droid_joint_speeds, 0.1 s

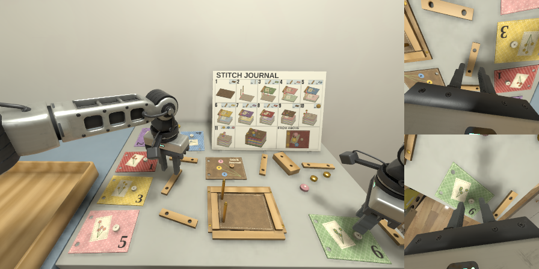R joints 67 101 -81 127 -95 77 -10, 276 -412 57, 0 -1 -100, 60 -80 0, 34. L joints 90 10 -99 70 -87 82 -151, 508 17 64, 0 0 -100, 51 86 0, 32. Torso joints 344. Base. Head -10 36. Camera 127 -15 453, 80 -14 -58, -17 -99 0

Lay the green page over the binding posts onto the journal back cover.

[-0.19, 0.06, -0.23, -0.01, -0.23, -0.35, 0.11, 0.69, 0.00, 0.00, 0.00, 0.00, 0.00, 0.00, 0.00, 0.71, 0.000, 0.000, 0.000, 0.00, 0.00, 0.00]
